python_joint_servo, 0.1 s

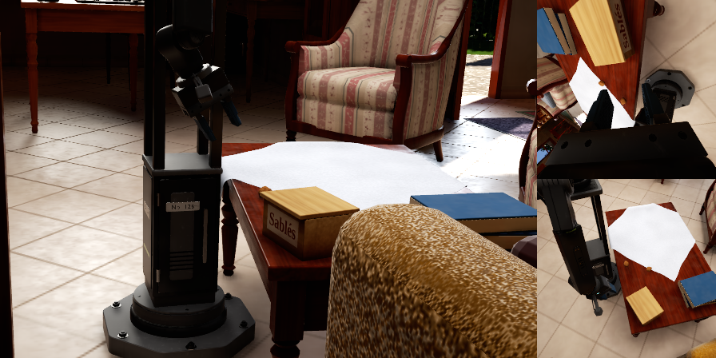R joints 10 77 83 55 37 -62, 413 -8 221, 3 49 -87, 7 -87 -49, 46. Camera 1801 -364 513, -92 30 -26, 30 95 5
arm.servo_j([0.169, 1.344, 1.444, 0.952, 0.648, -1.087])
arm.gripper.move(0.046)

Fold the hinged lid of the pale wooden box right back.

arm.servo_j([0.167, 1.539, 1.198, 1.041, 0.813, -1.143])
